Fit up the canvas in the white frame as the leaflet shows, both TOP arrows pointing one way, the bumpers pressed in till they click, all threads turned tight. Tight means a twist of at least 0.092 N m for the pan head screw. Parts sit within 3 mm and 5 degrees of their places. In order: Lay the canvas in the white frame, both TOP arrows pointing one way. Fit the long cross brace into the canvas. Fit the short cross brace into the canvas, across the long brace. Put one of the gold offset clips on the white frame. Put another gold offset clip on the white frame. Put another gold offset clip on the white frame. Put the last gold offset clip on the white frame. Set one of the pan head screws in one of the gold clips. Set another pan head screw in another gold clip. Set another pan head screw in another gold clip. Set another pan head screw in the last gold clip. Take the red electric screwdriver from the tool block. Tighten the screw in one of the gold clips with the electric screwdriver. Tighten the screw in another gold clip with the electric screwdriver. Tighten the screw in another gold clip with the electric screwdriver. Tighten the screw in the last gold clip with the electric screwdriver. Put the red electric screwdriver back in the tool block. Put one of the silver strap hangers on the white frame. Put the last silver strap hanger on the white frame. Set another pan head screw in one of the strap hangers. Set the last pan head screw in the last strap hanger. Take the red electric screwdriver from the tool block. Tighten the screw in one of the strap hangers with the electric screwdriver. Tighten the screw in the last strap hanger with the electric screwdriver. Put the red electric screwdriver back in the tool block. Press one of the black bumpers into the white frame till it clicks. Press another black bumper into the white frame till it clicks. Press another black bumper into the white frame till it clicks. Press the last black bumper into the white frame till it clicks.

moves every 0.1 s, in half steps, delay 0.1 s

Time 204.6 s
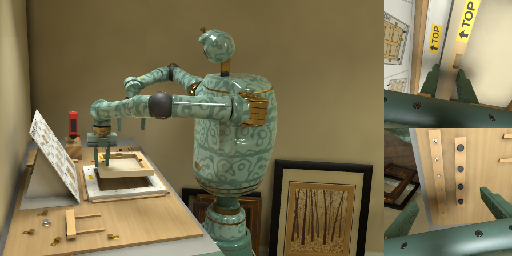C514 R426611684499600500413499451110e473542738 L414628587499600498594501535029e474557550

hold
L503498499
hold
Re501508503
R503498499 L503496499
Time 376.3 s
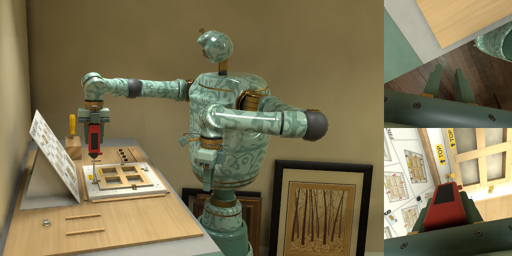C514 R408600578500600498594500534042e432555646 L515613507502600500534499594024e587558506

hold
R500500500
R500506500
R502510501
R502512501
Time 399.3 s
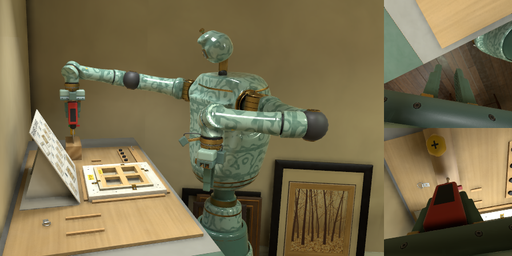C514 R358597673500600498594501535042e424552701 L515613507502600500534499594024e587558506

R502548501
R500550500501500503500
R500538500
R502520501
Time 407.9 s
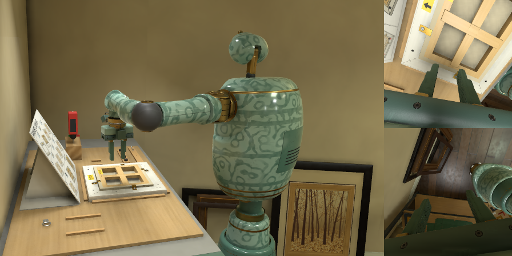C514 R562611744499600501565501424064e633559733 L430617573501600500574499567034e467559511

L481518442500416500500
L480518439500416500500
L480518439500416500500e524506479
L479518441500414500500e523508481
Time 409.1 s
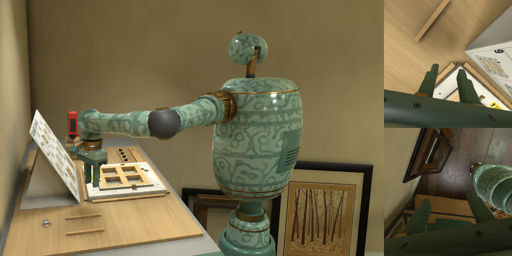C514 R562611744499600501565501424064e633560733 L417629537500600499418501557034e479562502

L479516441500414500500
L479516446500414500500
L477514452498416499500
L475514452498416499500
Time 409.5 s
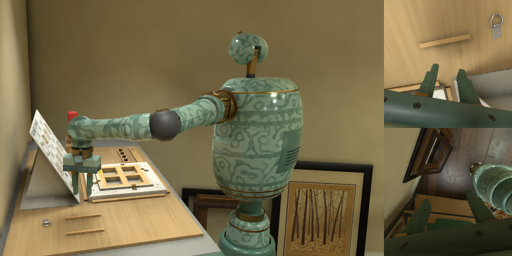C514 R562611744499600501565501424064e633560733 L412632524501600499400501490034e479563503

L466516447498426499500
L456518444500442500500
L435518445500468500500
L420516450500490500500
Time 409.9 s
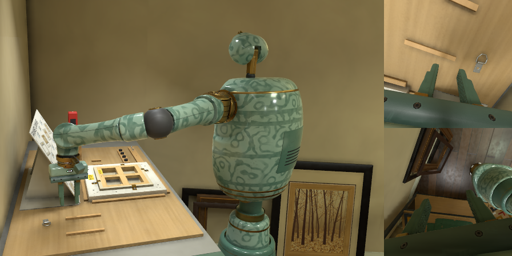C514 R562611744499600501565501424064e633560733 L405636514502600499413501451034e474562506

L424510464
L446504477
L471502490
L490500497
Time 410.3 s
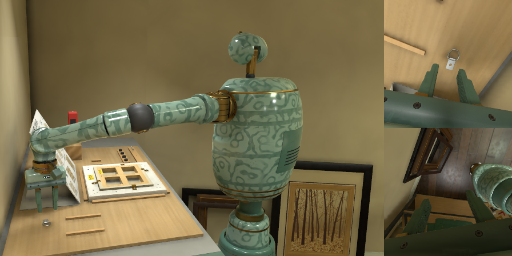C514 R561611744499600501565501424064e633560733 L391638507502600499414502450034e458563522

L498500499499500502500
hold
hold
hold
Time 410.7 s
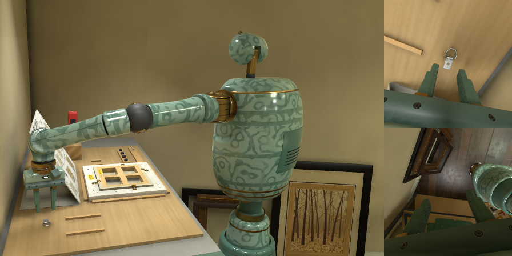C514 R562611744499600501565501424064e633560733 L391638507502600499414501449034e458563522

hold
L499520502500506500500
L498542503500510500500
L498546503
L499536502499504502500
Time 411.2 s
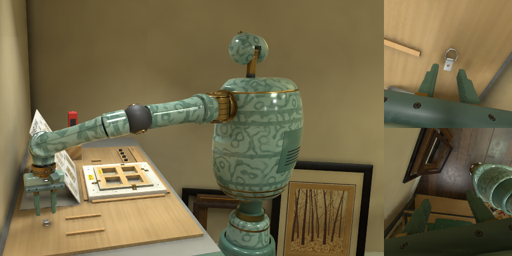C514 R562611744499600501565501424064e633560733 L390642507502600499412501453034e456565524

L500522500
L500512500
hold
hold
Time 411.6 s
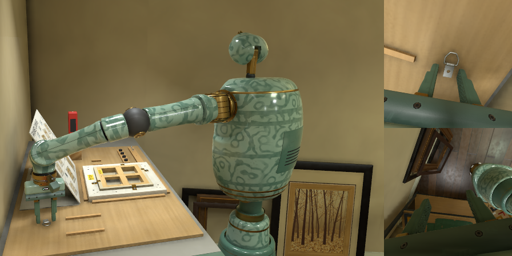C514 R562611744499600501565501424064e633559733 L390647508501600499411500454034e455567526

hold
hold
L500504500500500500500
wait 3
L500502500500500500466
hold
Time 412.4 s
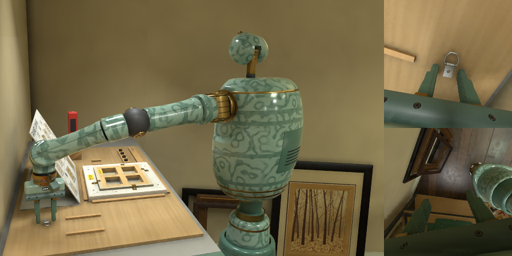C514 R562611744499600501565501424064e633560733 L390647508501600499411501454034e455568526

hold
hold
L500496500
L502472501
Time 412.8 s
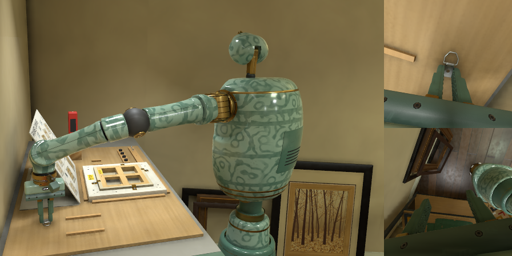C514 R562611744499600501565501424064e633560733 L390647508501600499411501454015e455567526

L511446502
L538440511
L564450522
L576460545501504498500
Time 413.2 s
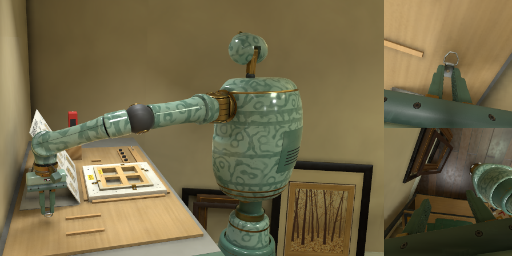C514 R561611744499600501565501424064e633560733 L393639509501600498411500454015e461562518

L575470570501510498500e570510448
L559480593501524498500e541512471
L536490605501542498500
L518498608501552498500
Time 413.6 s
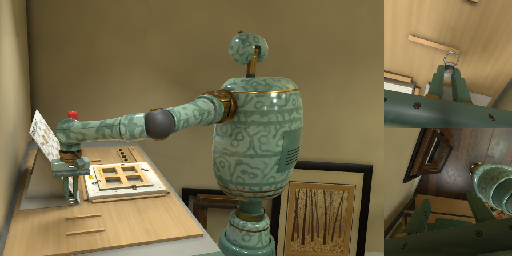C514 R562611744499600501565501424064e633559733 L407632522500600498408500461015e476563505

L507500613501552498500
L505500621501552498500
L504498630501554498500
L504498635501556498500
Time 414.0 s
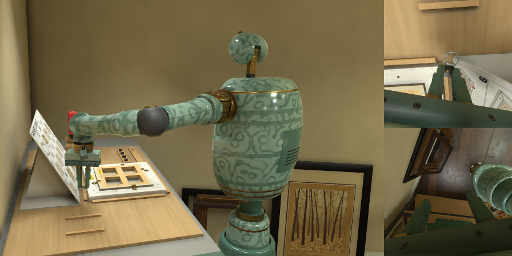C514 R562611744499600501565501424064e633559733 L410632549501600498400501503015e466561512

L501498635502556501500
L501500635502556501500
L502500634502556501500e441482581
L502500634500556500500
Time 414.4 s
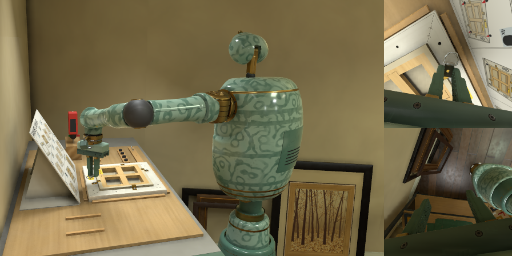C514 R562611744499600501565501424064e633559733 L410632574501600498408501538015e457559523

L501498635500556500500
L502498634501558498500
L503498636503560499500
L502500627502558501500
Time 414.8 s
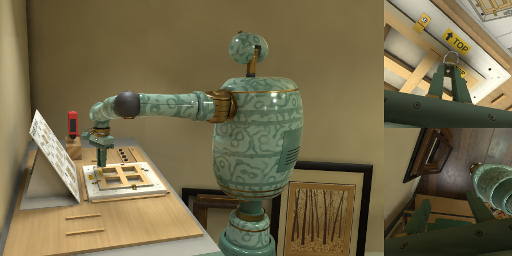C514 R562611744499600501565501424064e633559733 L410632602501600498431502573015e446556544

L501502612502554501500
L500506583502538501500
L501512554502518501500
L498512527
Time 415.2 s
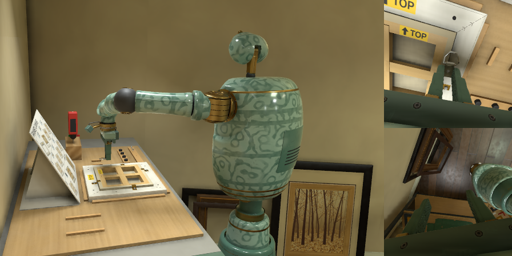C514 R562611744499600501565501424064e633559733 L411633626501600498463502593015e442557565

L499506509
hold
hold
L499500497
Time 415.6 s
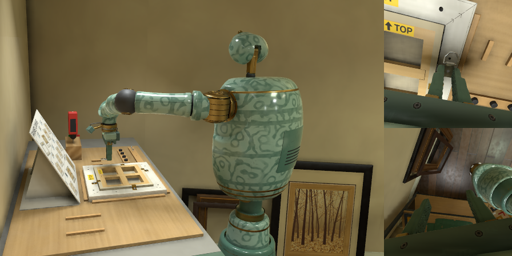C514 R562611744499600501565501424064e633559733 L411635630501600499465502594015e441558569

L493514496500498500500
L487528495500496500500
L487532495500496500500
L493526496499496502500
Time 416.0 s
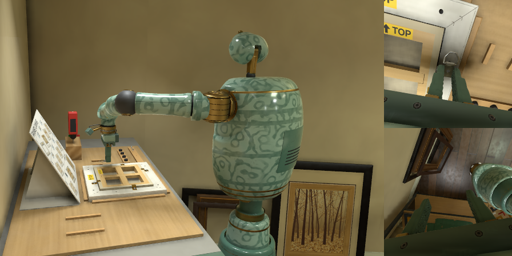C514 R562611744499600501565501424064e633559733 L409639629501600498463502593015e441561570

L497518498
L500512500
hold
L500502500500500500510
